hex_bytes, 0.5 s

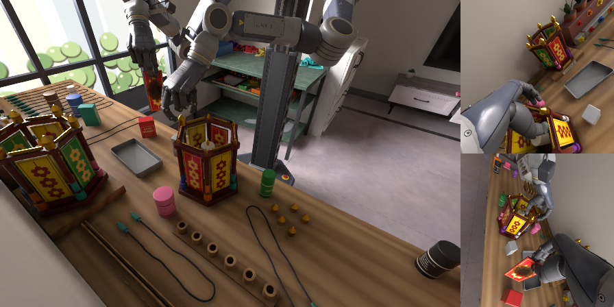R -239 255 701, 0 100 0, 30 0 -95, 0, tips 15 39 123, 23 50 125, 6 51 125, -10 43 56, -22 42 51. L -122 296 526, 0 100 0, 74 0 67, 45, tips 15 -13 124, 24 -73 125, 6 -73 125, -10 -41 64, -22 -39 59. Base. Camera 1307, 3 64 77, 100 -4 0

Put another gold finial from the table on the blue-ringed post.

8038037FF800800800FFF8008008008008008007FF7F27EB80080080080080080036A9AF76F7F881473499D8007B07FC80080080080080080080180B811800800800800800800
